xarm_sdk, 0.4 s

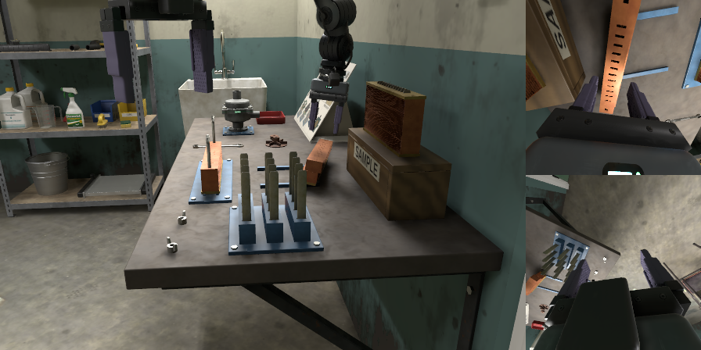R 463 2 315, 0 0 -100, 0 -100 0, 94. L 211 614 128, -6 -10 -99, -85 -52 11, 53. Base. Camera 903 -254 374, -69 64 -33, 68 73 -2
right.set_servo_cartesian([463.2, 1.6, 314.6, -180.0, 0.0, 0.0])
right.set_gripper_position(850)
left.set_servo_cartesian([210.5, 613.9, 128.1, 173.8, -3.3, -58.5])
left.set_gripper_position(481)
base.move(0.0, 0.0, 0.0)

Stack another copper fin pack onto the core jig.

right.set_servo_cartesian([463.1, 1.5, 314.3, -180.0, 0.0, 0.0])
left.set_servo_cartesian([210.0, 612.3, 104.6, 172.5, -2.6, -57.9])
left.set_gripper_position(454)
base.move(0.0, -0.1, 0.0)
